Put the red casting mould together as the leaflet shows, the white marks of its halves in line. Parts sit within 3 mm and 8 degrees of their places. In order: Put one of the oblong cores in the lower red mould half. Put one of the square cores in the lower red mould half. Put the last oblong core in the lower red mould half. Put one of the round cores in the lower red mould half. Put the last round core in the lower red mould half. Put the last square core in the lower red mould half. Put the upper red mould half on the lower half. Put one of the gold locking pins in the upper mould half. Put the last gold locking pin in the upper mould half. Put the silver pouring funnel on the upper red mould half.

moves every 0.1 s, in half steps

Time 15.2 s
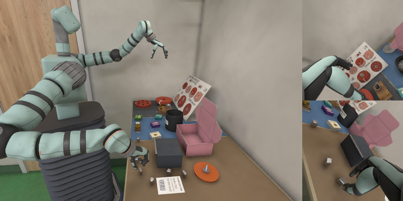C520 R490611361500600500588500548011t512522605i513556605m505537563e401555328 L515513498500600500401500484081t513510603i518411604m503410605e437512521

hold
R497496502
R496502505
R495508507
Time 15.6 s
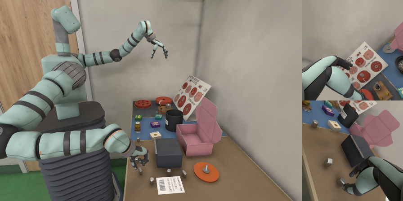C520 R489612362500600499588500548011t512522605i513556605m505537563e401555328 L515513498500600500401500484081t513510603i518411604m503410605e437512521

R497516506502500499500e498518508
R498522504t500503500i500498500e500524512
R497520502t500505500i500496500
R498512501t500505500i500496500
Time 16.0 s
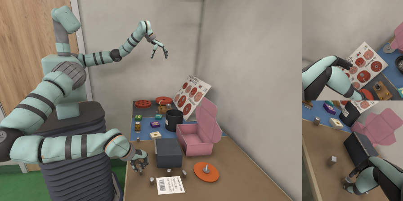C520 R489616363500600500588500548009t512524605i513555605m505537563e400559330 L515513498500600500401500484081t513510603i518411604m503410605e437512521

R498504501t500505500i500496500
Rt500505500i500495500
Rt500505500
Rt500505500i500495500
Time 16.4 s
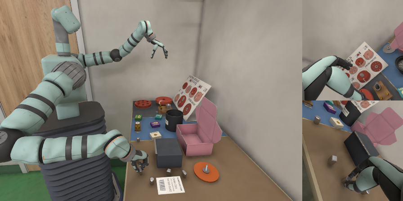C520 R489617363500600500588500548002t512529605i513550606m505537563e400560330 L515513498500600500401500484081t513510603i518411604m503410605e437512521

Rt501503499i501497499
Rt501507497i501493497m500500498
R497494499t501511496i502489496m500500497
R498482501
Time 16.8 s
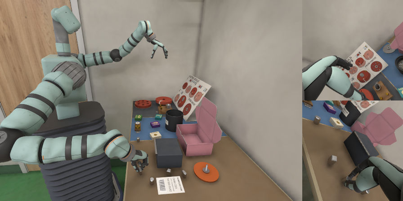C520 R489617363500600500588500548000t513530604i513549605m505537561e400559330 L515513498500600500401500484081t513510603i518411604m503410605e437512521

R498466504m500500497
R496446514500498500500m500500497
R499434531500496500500
R499434556500494500500
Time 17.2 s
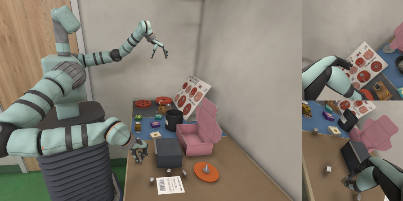C520 R489605367500600500587500550000t512530604i513549605m505537558e402553327 L515513498500600500401500484081t513510603i518411604m503410605e437512521

R501440580500492500500m500500497e542488490
R501454596500490500500e556500494
R501470603501490502500e572506498
R502480605503488501500m500500498e583510504
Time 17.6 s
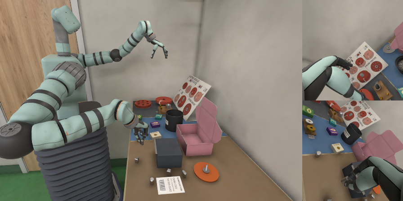C520 R490596389500600500583501556000t512530604i513549605m505537555e414552326 L515513498500600500401500484081t513510603i518411604m503410605e437512521

R500486606502488499500e590516513
R501492607500488500500e598524523
R502494609500488500500t502511496m500501498e605530535
R499496608502488499500
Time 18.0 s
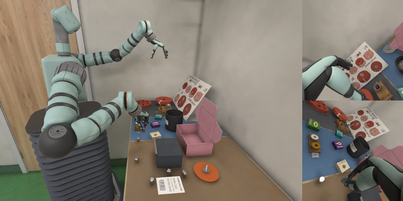C520 R491595409500600499578501562000t513530604i513549605m505537554e436557331 L515513498500600500401500484081t513510603i518411604m503410605e437512521

R499496608503488501500
R502496609503488501500
R502496609503488501500e582554589
R500496610501488502500
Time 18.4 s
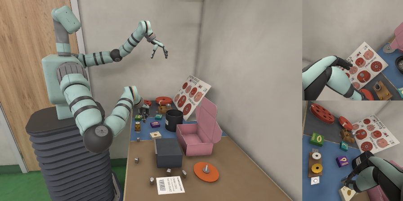C520 R492595436500600500572500569000t513531604i513549605m505538552e457566347 L515513498500600500401500484081t513510603i518411604m503410605e437512521

R498496611500488500500
R500496610502488499500
R500496610502488499500
R499496608500490500500
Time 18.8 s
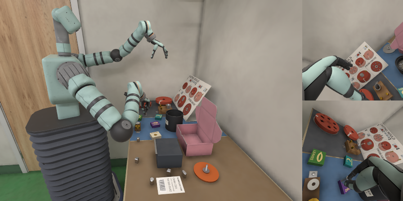C520 R492595461500600499566501575000t513531604i513549605m505538552e471574370 L515513498500600500401500484081t513510603i518411604m503410605e438512521

R499496608501488502500
R501498607503488501500e520516604
R501498607502488499500
R499496608502488499500
